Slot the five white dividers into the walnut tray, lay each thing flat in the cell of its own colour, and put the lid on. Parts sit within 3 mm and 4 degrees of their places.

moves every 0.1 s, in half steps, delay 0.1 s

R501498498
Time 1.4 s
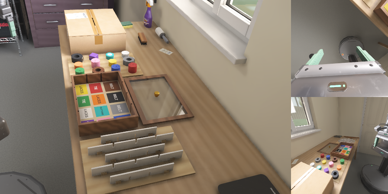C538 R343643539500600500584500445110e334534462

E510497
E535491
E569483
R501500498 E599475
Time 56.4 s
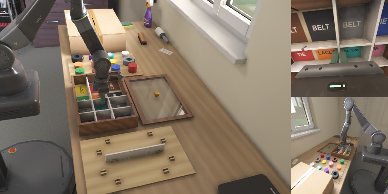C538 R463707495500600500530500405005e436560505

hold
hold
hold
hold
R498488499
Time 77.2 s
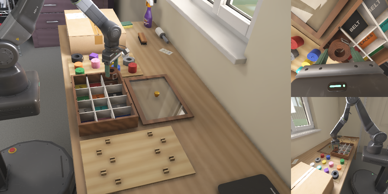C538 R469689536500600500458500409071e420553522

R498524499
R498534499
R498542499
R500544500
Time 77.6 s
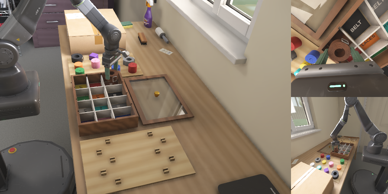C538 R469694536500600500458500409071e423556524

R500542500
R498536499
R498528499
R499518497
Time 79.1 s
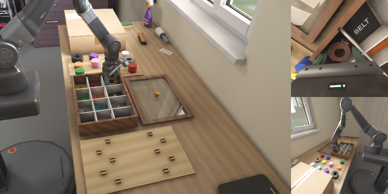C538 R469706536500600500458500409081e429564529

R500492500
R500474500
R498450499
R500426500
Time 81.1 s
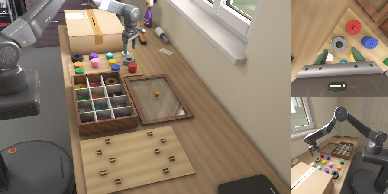C538 R490690600500600499450499413078e425583554

hold
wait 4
R499522497500500500511
R498546499
R497566501
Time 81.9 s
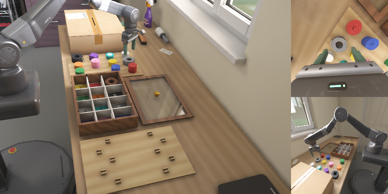C538 R489693600500600500450500413078e426584554

R497568501
R498556499
R499536497
R499516497
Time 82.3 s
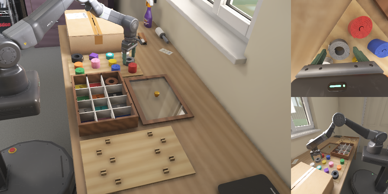C538 R489706601500600499450499413089e428592557

hold
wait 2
R499498497500500500477
hold
hold
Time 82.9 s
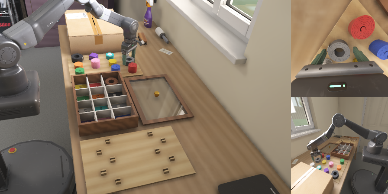C538 R489708601500600499450499413089e429593558

hold
hold
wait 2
R499498497502500501494
R499484497
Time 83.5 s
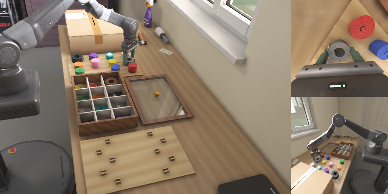C538 R489708601500600499450499413070e429593558

R499462497
R500432494
R499404485
R498402457
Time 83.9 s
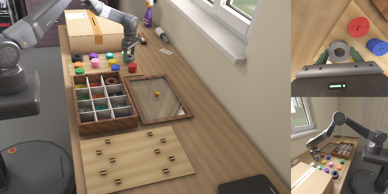C538 R489700600500600500450500413070e427588556

R497426418
R495458388
R495482375
R495496373498500499500
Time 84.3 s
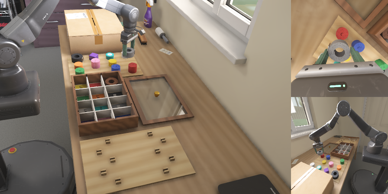C538 R488685585500600501450500413070e424572545

R495498373
R494498371
R494498371
R494498371
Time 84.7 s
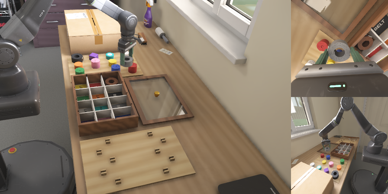C538 R487685557500600500450500413070e425562531

R494496373
R494498373
R496498373
R496498373
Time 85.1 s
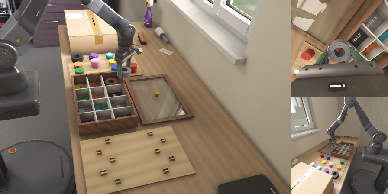C538 R486685530500600500450500413070e426556517

R494498373
R494500379
R495504394
R496512420
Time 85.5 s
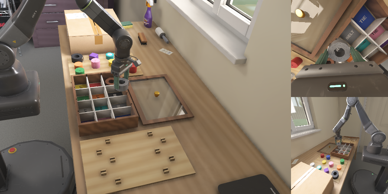C538 R484685503500600500450500413070e428552503

R498520451
R498516476
R499506491
hold
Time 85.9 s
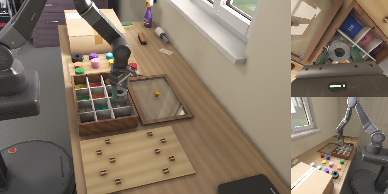C538 R484688490500600500450500413070e431554497

hold
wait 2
R497498503
hold
R499498504
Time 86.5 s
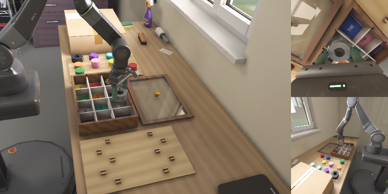C538 R484689490500600500450500413070e431554497

hold
hold
R498498499
R498504499
R498514499
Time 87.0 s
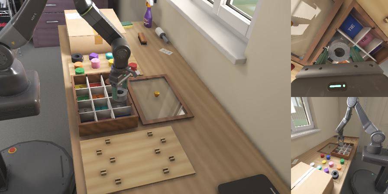C538 R484689491500600500450500413070e431554497

R498526499
R498536499
R498542499
R498544499
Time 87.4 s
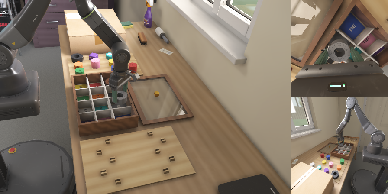C538 R484694491500600500450500413070e435557498

R498540499
R498534499
R498526499
R498518499
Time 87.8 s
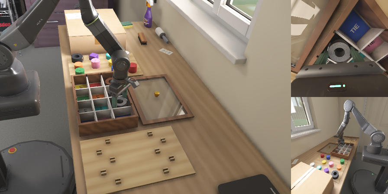C538 R484704491500600500450500413070e441563499

R498510499
hold
hold
R499500502501500498510
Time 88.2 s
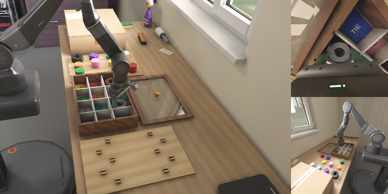C538 R484706490500600500450500413070e442565499

R499500502501500498503
R497490501
R500470500
R502444501
R501422503
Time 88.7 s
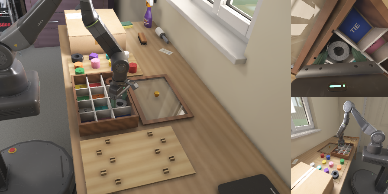C538 R483704491500600500451500413080e441563499

R485422520
R461436552
R443460579500498500500
R431484595
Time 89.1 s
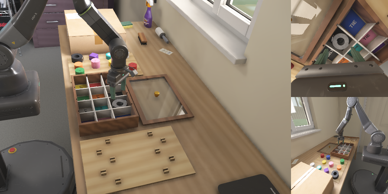C538 R480689496501600500450500413073e429553500

R429498600
R427502600501498503500
R427502600502496501500
R429502600500496500500
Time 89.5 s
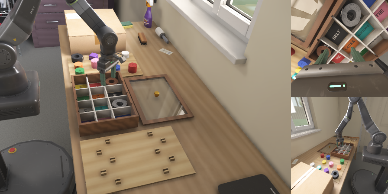C538 R466687517500600500452500412073e419549512

R427502600500496500500
R427502600
R429502600502498501500
R429502600502496501500
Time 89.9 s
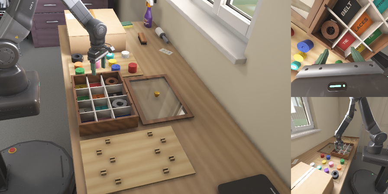C538 R451688539501600499454500411073e409548525

R429502600502496501500
R429502600502496501500
R429502600
R429502600502498501500
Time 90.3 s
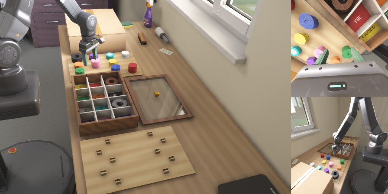C538 R436688561501600499456500410073e398549536

R429502600502498501500
R429502600501498503500
R433502593
R441502583502498501500
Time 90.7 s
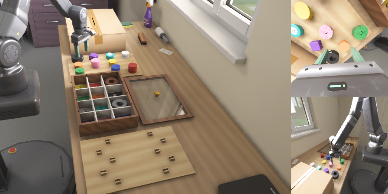C538 R421689584500600500457500409073e388552547

R454502564
R468500544
R483498524
R493498508
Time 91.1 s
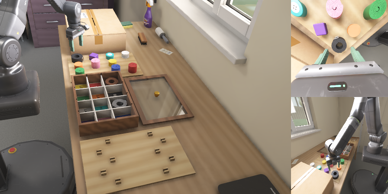C538 R411690598500600500458500409073e381555553

hold
hold
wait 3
R501498496
hold
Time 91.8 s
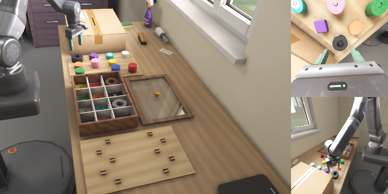C538 R410690600500600500458500409073e381556554

hold
hold
R499522496500500500516
R498548495
R498566495
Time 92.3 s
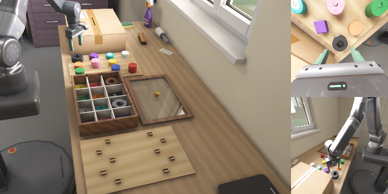C538 R410691599500600500458500409073e381557555

R499568496
R499556496
R501538498
R498518499
